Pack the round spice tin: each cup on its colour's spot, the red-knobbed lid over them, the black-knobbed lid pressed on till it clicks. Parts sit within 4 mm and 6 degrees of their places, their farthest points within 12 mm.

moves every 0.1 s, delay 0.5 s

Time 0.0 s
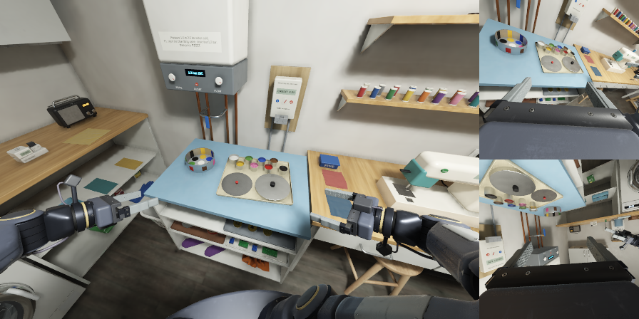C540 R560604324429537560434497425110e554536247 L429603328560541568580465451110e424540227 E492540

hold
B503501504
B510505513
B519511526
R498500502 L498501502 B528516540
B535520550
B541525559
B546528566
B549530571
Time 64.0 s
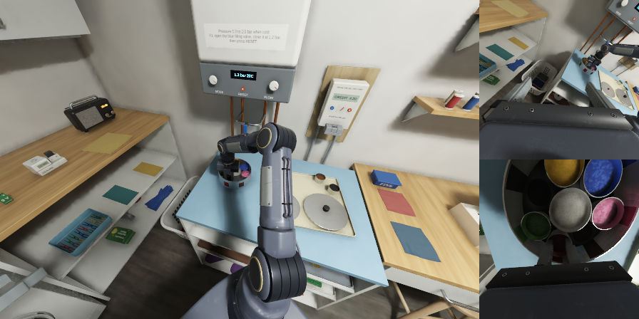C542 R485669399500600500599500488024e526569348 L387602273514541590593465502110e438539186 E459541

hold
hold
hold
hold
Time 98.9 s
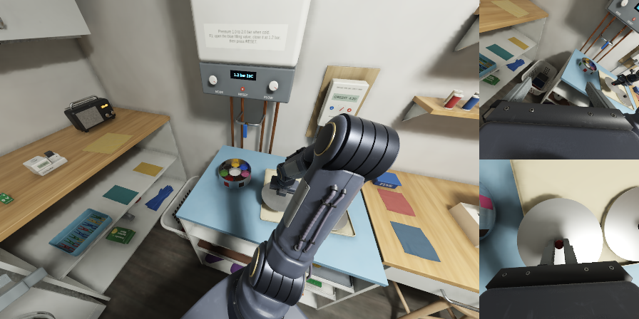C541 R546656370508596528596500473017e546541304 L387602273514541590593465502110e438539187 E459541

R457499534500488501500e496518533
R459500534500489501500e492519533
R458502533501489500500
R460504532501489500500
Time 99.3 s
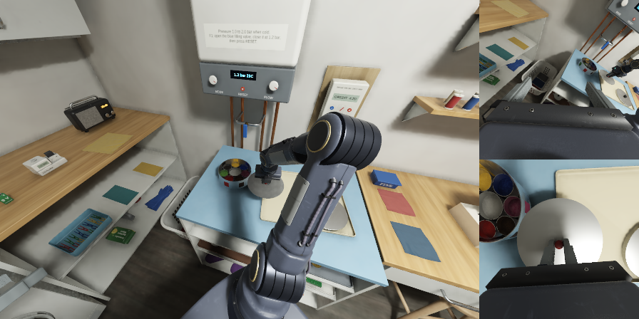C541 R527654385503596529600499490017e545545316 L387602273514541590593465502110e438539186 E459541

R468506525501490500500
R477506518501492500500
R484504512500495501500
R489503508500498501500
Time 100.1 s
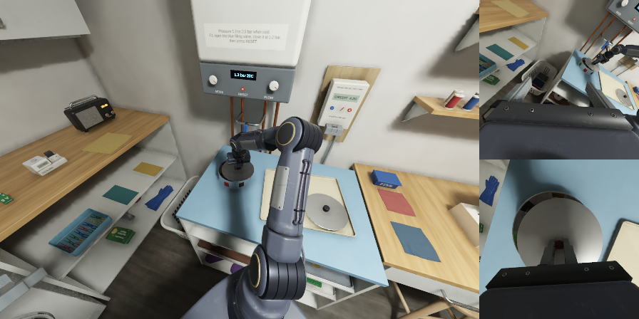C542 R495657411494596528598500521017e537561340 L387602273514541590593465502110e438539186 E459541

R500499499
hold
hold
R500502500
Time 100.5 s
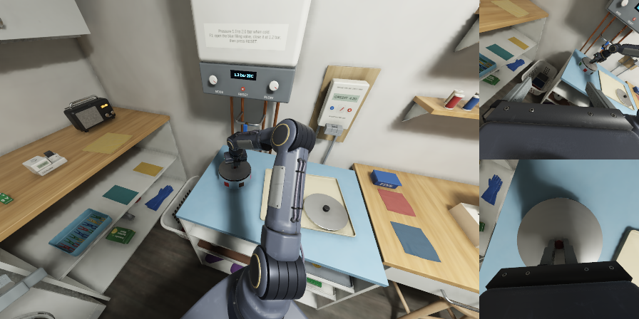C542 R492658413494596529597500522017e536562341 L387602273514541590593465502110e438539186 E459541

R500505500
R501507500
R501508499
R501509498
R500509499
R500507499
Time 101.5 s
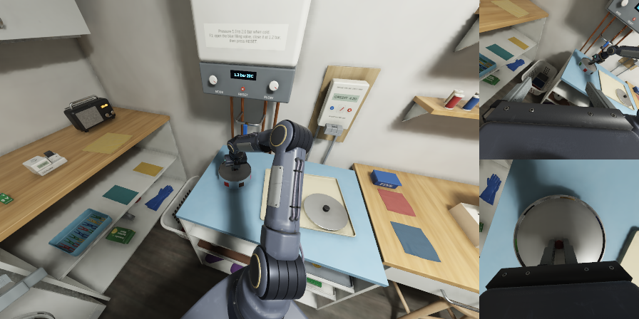C542 R492664413494596529597500522017e535565344 L387602273514541590593465502110e438539186 E459541

hold
R501500499500500500523
hold
hold
hold
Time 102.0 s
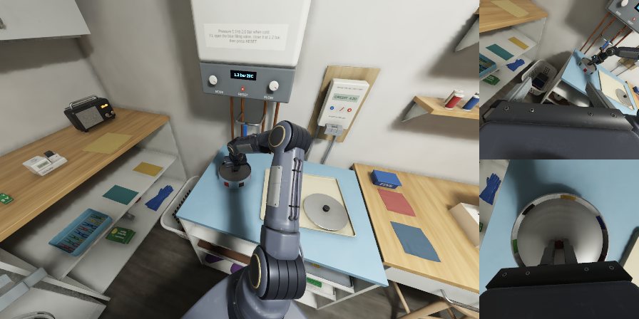C541 R492665414493595529597500522017e535565344 L387602273514541590593465502110e438539186 E459541

R500499499
R500497499
R500492499
R501487499
R503479498
R506473496
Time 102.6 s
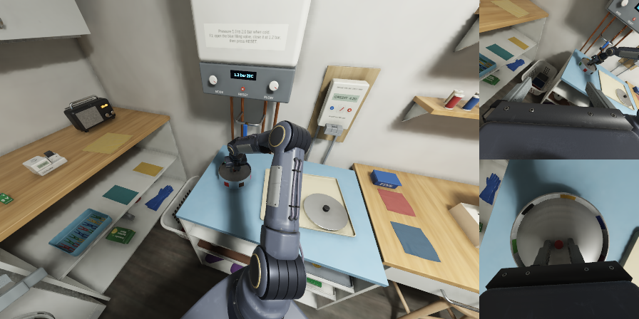C542 R492665413493596529597500522040e535565344 L387602273514541590593465502110e438539186 E459541

R517475490500504500500
R530481484500509500500e515483479
R540490479500512500500
R546497476500512500503
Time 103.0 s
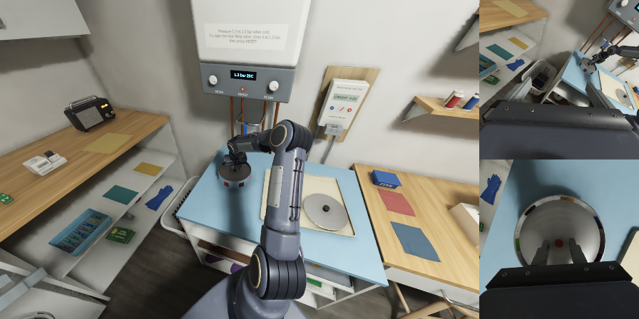C542 R493660413493595529597500522040e536563342 L387602273514541590593465502110e438539186 E459541

R548500474500513500500
R548500474500513500504
R548501474500513500500
R547501475500512500500
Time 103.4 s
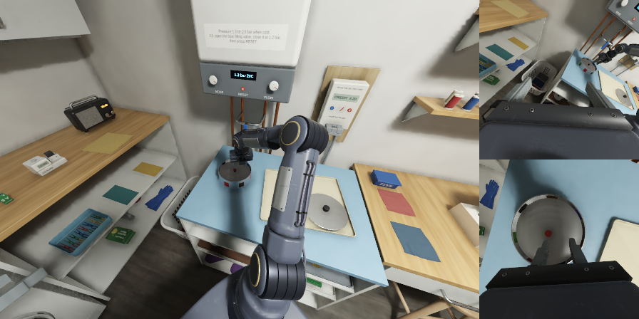C541 R504652407497595530599500511040e541555333 L387602273514541590593465502110e438539186 E459541

R547501475500512500500
R549501474500513499500
R547501474499512500503
R547501474499512500500
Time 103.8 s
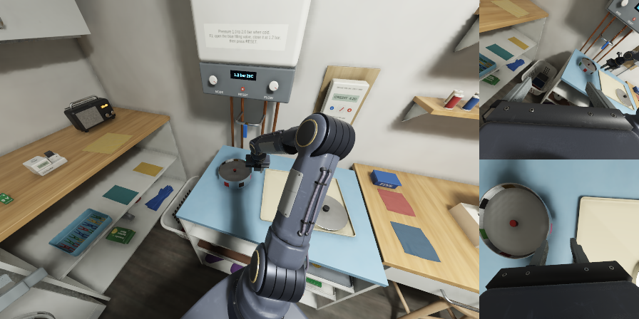C541 R526652396502595530600500491044e546548321 L387602273514541590593465502110e438539186 E459541

R549501473500513500500
R546501474500513500500
R547501474500513499500
R549501474500513499503
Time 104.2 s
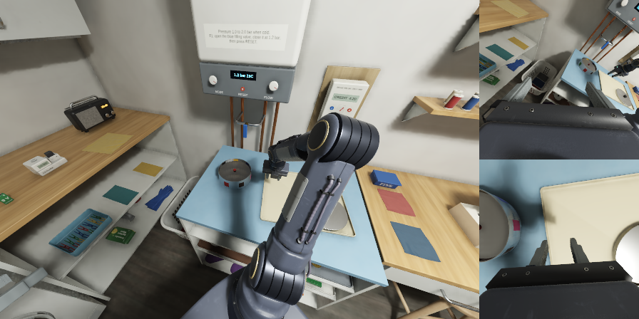C541 R547653385508595529596500473047e547544311 L387602273514541590593465502110e438539187 E459541

R548502474500513500500
R547504474500513500500
R546507475500512500500
R544510476500512500500
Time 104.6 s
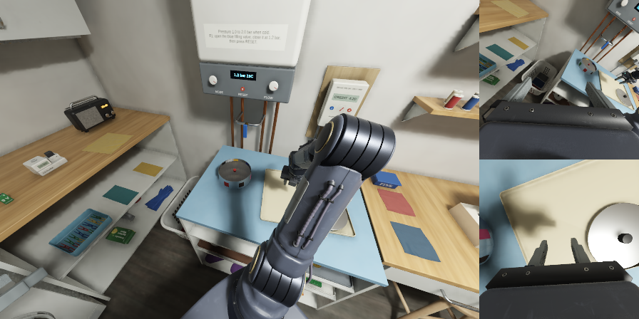C541 R568654374514595527589500454047e547542306 L387602273514541590593465502110e438539187 E459541

R534511481500510499500
R524511486500508499500
R516509491500506500500
R512507493500504500500
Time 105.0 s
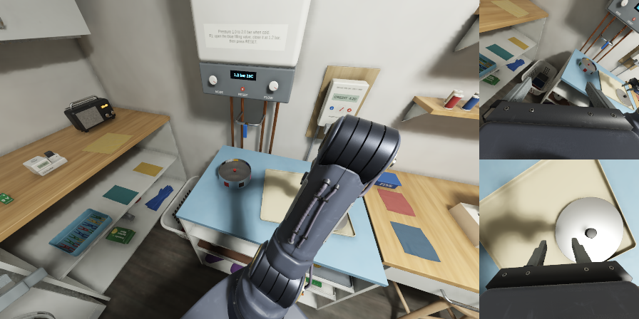C541 R588656363518595524579500438050e549542305 L387602273514541590593465502110e438539187 E459541

R507504496
R503502498
R501500499
hold
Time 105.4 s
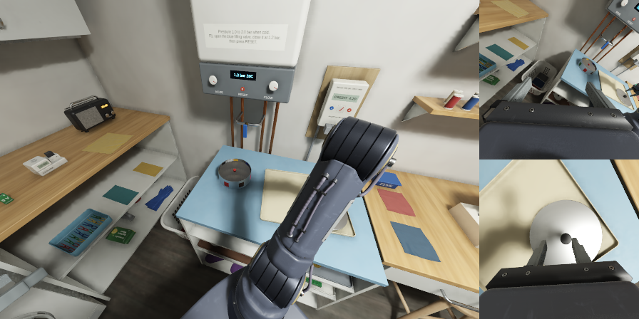C541 R600661357521595521570500429050e553545309 L387602273514541590593465502110e438539187 E459541

hold
R499503499
R500507499e506503501
R500512499
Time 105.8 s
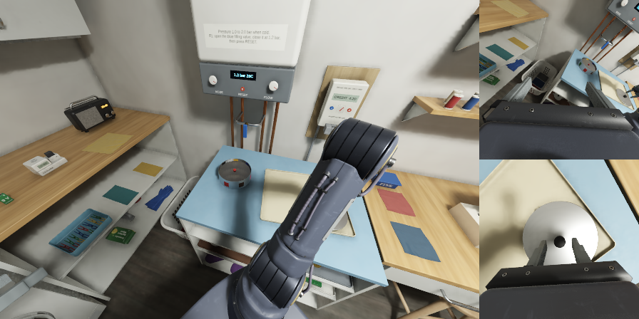C541 R602662356522595521569500428050e554546310 L387602273514541590594465502110e438539187 E459541

R501514499500500500496
R500514499
R500512500
R499509499
R500505500501500500468
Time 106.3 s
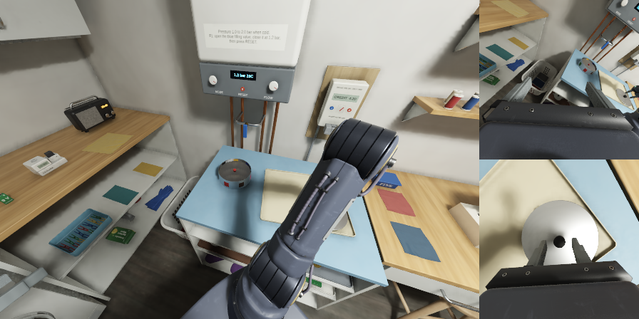C541 R602664356522595521569500428050e556547311 L387602273514541590593465502110e438539187 E459541

R500502499
R500501499
hold
hold
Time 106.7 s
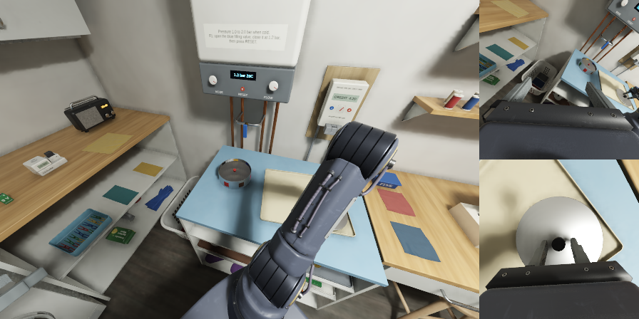C541 R602671356522595521569500428046e559550313 L387602273514541590594465502110e438539187 E459541

R500495499
R500487499
R499474500
R497463502
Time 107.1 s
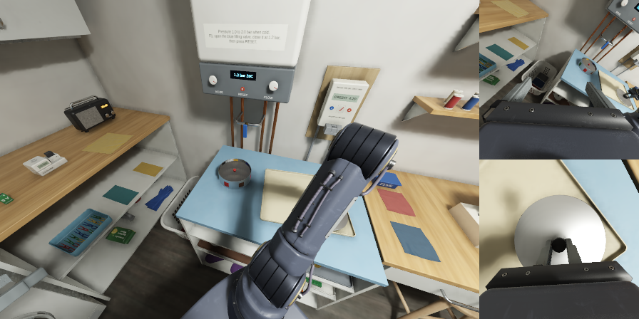C541 R602671356522595521569500428027e559550314 L387602273514541590593465502110e438539187 E459541

R489461506500498499500
R479466510500495499500
R467477517500491500500
R457487523500488500500
R452494526500486500500
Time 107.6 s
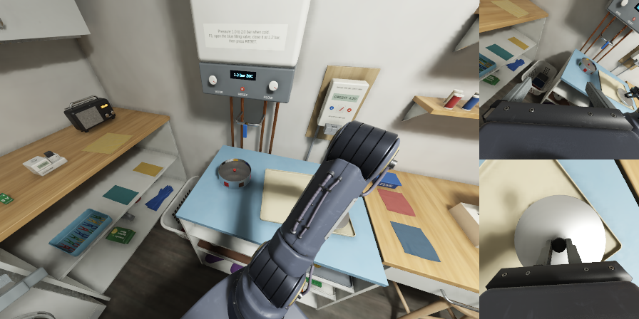C541 R602664356522595521569501428027e553545308 L387602273514541590594465502110e437539186 E459541

R451498526500486501500
R450499526500487501500
R451499525500487500500
R452499525500487500500
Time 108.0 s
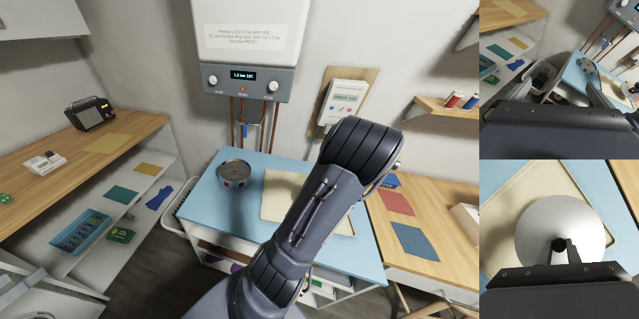C541 R591651362520595523576500435027e547540302 L387602273514541590594465502110e438539187 E459541

R450499526500486500500
R452499525500487500500
R452499525501487501500
R451499525501487501500e503510520
